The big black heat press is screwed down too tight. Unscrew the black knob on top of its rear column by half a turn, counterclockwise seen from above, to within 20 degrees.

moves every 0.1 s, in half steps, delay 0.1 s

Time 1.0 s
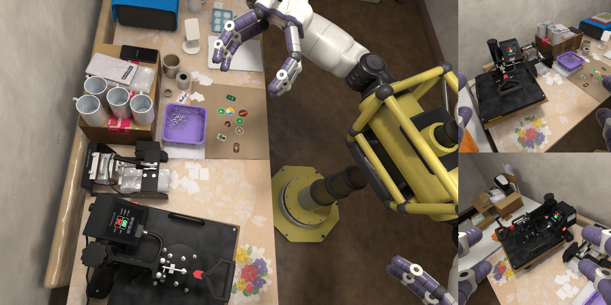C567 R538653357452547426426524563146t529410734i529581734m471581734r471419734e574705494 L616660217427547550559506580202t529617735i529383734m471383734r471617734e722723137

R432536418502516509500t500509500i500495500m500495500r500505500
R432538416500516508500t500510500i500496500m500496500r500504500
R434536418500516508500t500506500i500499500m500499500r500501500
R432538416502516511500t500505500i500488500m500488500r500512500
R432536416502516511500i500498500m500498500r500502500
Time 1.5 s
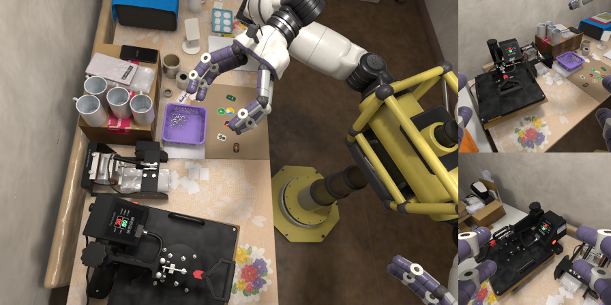C567 R519663336440546435434518573127t529422734i529575734m471575734r471425734e563706475 L616660217427547550559506581202t529617735i529383734m471383734r471617734e722723137

R434536416502516509500t500499500i500499500m500499500r500501500
R434536416502518509500t500502500i500504500m500504500r500496500
R432536414502518509500
R432536414502518509500
R434536418503518507500
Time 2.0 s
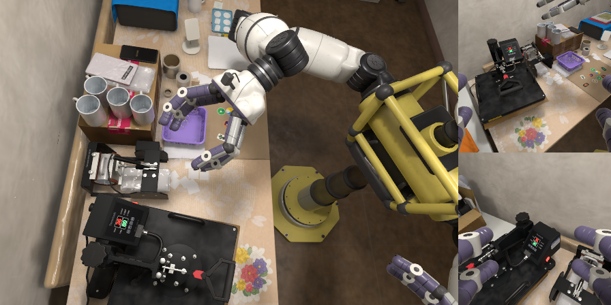C567 R500672314428545447445511583124t529425734i529574734m471574734r471426734e554707452 L616660216427547550559506581202t529617735i529383734m471383734r471617734e722723137

R434536416505518507500
R434534414504518509500
R433536412502520509500
R434536416503520507500
R434536416503520507500
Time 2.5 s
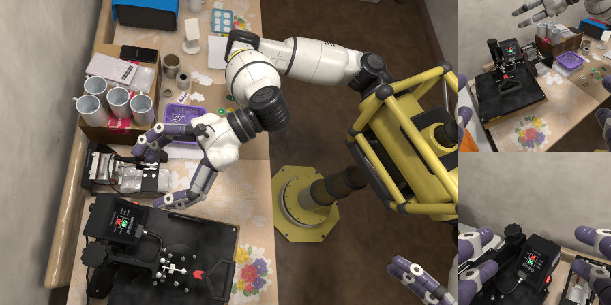C567 R482682292419544462460505592124t529425734i529574734m471574734r471426734e551705424 L616660216427547550559506581202t529617735i529383734m471383734r471617734e722723137

R434536416503520507500
R434538416503520507500e508488397
R436538417503520505500e513458402
R439538422503520505500e519432412
R441530424501520506500e526416405
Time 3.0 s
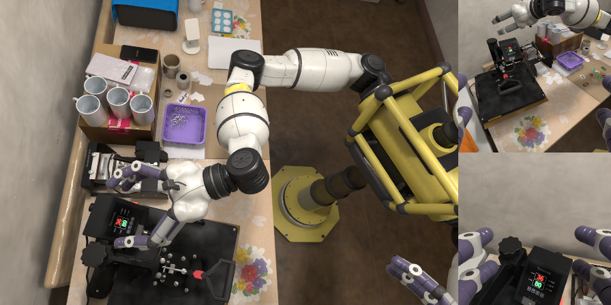C567 R463691270412543481479501598124t529425734i529574734m471574734r471426734e554696396 L615659216427547550559506581202t529617735i529383734m471383734r471617734e722723137

R447534433502520502500e535432403
R449530442500516502500e535460405
R462520459498512500500e530484427
R475514472498506500500e521492447 L502498502
R485506485498502502500e510494473
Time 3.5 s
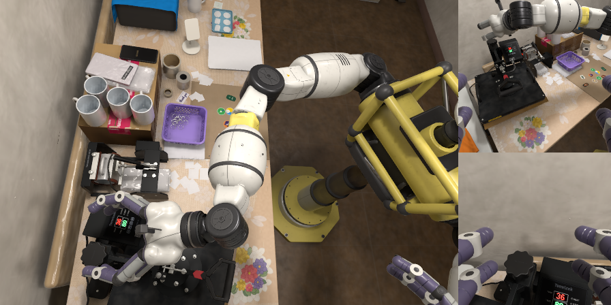C567 R452698258410543496495499600124t529425734i529574734m471574734r471426734e563685372 L616660217427547550559506580202t529617735i529383734m471383734r471617734e722723137

hold
hold
hold
R498502498t500502500i500499500m500499500r500501500
R492508490500500500500t500513500i500488500m500488500r500512500
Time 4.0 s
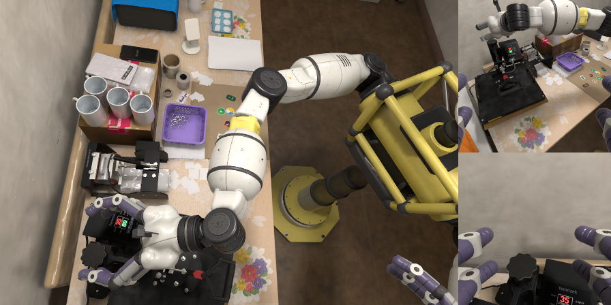C567 R451699257409542495495500600123t529425734i529574734m471574734r471426734e563685371 L616660216427546550559506580202t529617735i529383734m471383734r471617734e722724137

R485516485500502500500e513494476
R478526479t500512500i500488500m500488500r500512500e518490465
R475532474500502500500t500501500i500499500m500499500r500501500e520504455
R472538478500504500500t500506499i500490499m500490499r500510499e521518451
R476540480t500504500i500495500m500495500r500505500e515522458
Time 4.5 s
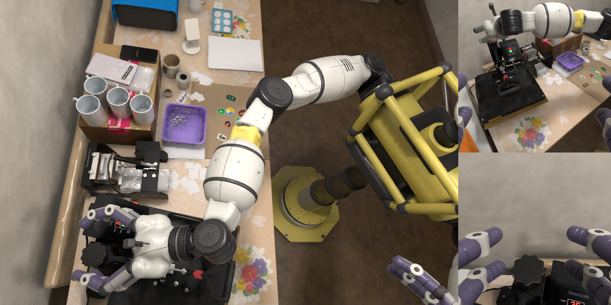C567 R445706252410543498498500600096t529439734i529561734m471561734r471439734e568686360 L616660216427547550559506581202t529617735i529383734m471383734r471617734e722723137

R480538488500502502500t500505500i500495500m500495500r500505500e512522474
R483532492t500504500i500494500m500494500r500506500
R489524496t500513498i500480497m500480497r500520497
R495518497t500505499i500493499m500493499r500507499
R496508499t500497501i500506501m500506501r500494501
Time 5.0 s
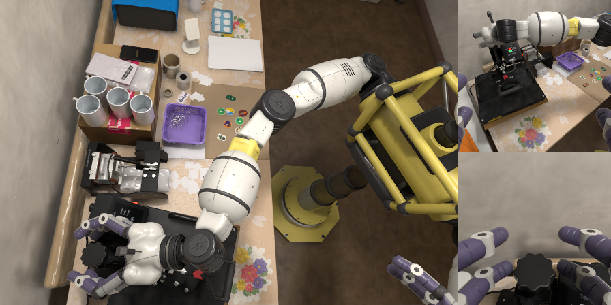C567 R441713249409542499499500600065t529452733i529543733m471544733r471455733e570690355 L616660216427546550559506580202t529617735i529383734m471383734r471617734e722724137

Rm500512502r500488502
Ri500507501m500508501r500492501
Rt500506500i500493500m500493500r500507500
Rt500512500i500488500m500488500r500512500
Rt500511500i500489500m500488500r500512500
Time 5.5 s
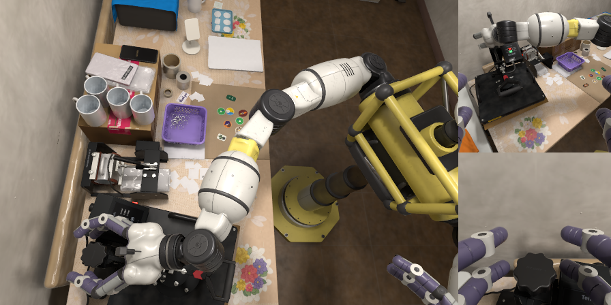C567 R441714249409542499498500600070t529452735i529548734m471548735r471451735e570691355 L616660216427546550559506580202t529617735i529383734m471383734r471617734e722724137

Rt500506499i500492499m500492499r500508499
Rt500502500i500498500m500497500r500501500
Rt500507498i500490497m500489497r500511497
Rt500513497i500482495m500480495r500521495
Rt500518494i500474492m500471491r500530491
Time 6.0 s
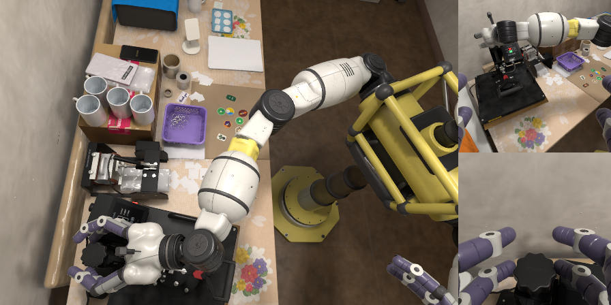C567 R441714250409542499498500600042t529465732i529533732m471542734r471457734e570691355 L616660216427546550559506580202t529617735i529383734m471383734r471617734e722724137

R502500500500498500500t500516495i500476492m500467489r500534489
R502500500500496500500i500485495m500466489r500534489
R502500500500494498500i500495498m500467489
R502500500500490498500t500497501i500504502m500472491r500529491
R502500500500486500500t500484507i500525510m500494501r500508500
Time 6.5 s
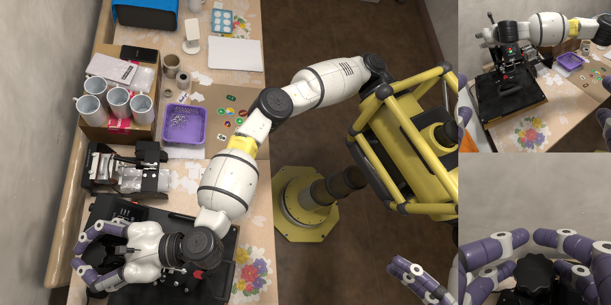C567 R440714249409542495495500600006t529480728i529511725m471541733r471458734e568691359 L616660216427546550559506580202t529617735i529383734m471383734r471617734e722724137

R502500500500478500500m500493502r500509501
R502500502500470498500m500491501r500511500
R499502504500464498500m500489500r500513499
R500502502500460498500m500488498r500515497
R500502502500458498500m500487497r500517496
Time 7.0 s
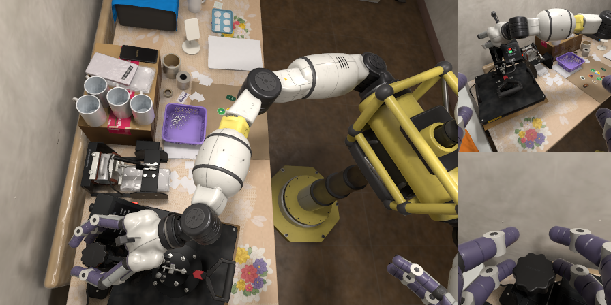C567 R441713249413542474471499596045t529465735i529535734m471542737r471457737e559691379 L616660216427546550559506580202t529617735i529383734m471383734r471617734e722724137

R500504502500456498500m500485497r500518495
R500504502498456498500m500484496r500519494
R499504504498456498500m500483496r500521494
R499504504500456498500m500482495r500522493
R499504504500456498500m500480495r500523493
